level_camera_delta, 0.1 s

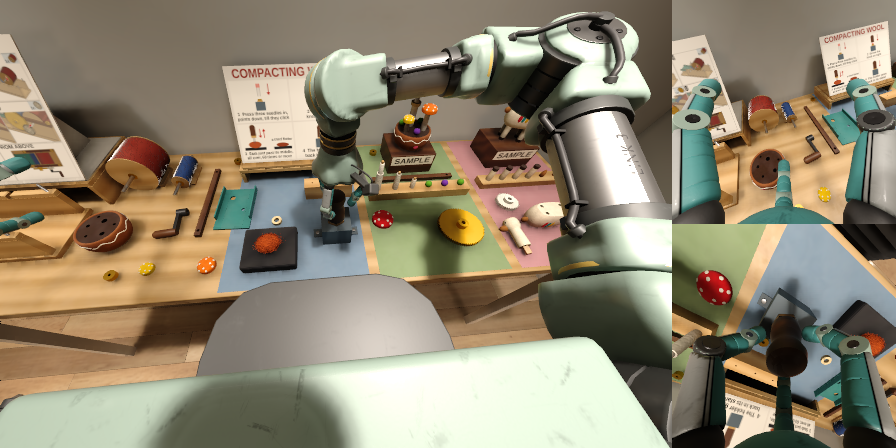R 3 382 327, -1 100 0, -99 -1 -13, 47, tips 0 -32 146, 28 16 147, -27 15 146. L -508 232 244, 16 20 97, 93 -35 -8, 142, tips 0 82 147, 71 -41 147, -71 -41 147. Base. Head -5 55. Camera 503, 0 82 57, 100 0 0

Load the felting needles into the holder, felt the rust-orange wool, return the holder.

R500500501500428499499t500501500i500500500m499500500 L500500500 B500500500
